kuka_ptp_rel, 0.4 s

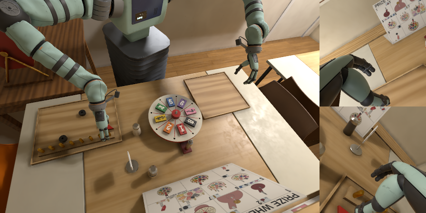R joints 86 97 -118 119 40 -52 124, 428 -453 82, 0 0 -100, 87 -50 0, 66, tips 12 0 104, 18 79 105, 3 79 105. L joints 96 65 -98 86 -89 32 -157, 622 192 192, -7 -29 -96, -97 25 -1, 57, tips 13 -4 104, 18 -74 105, 4 -74 105. Torso joints 216. Base. Camera 765 -479 706, -40 39 -83, 62 78 7

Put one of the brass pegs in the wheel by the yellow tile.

R: PTP_REL {A1 -0.91, A2 -0.87, A3 0.10, A4 -0.70, A5 -1.05, A6 0.27, A7 1.06}
R: GRIP(36.1)
R: SET_thumb({thumb_x 0.6, thumb_y 16.6, thumb_z 0.1})
R: SET_index({index_x -0.1, index_y -15.7, index_z 0.1})
R: SET_middle({middle_x 0.1, middle_y -17.1, middle_z 0.1})
L: PTP_REL {A1 -0.01, A2 0.05, A3 0.04, A4 -0.02, A5 0.08, A6 0.05, A7 -0.14}
L: GRIP(57.9)
